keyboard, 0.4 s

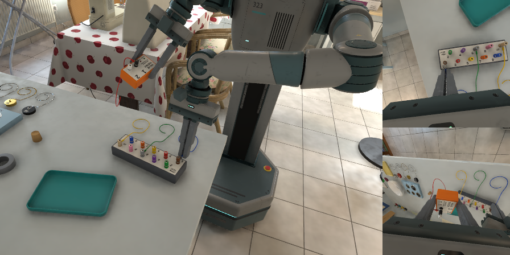R -109 372 719, -51 82 -25, 82 37 -45, 59. L 29 539 542, -11 97 -24, -89 1 45, 4. Camera 588, 6 63 77, 100 -9 0

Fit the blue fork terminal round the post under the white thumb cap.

R> x10 L> d1 w3 x3
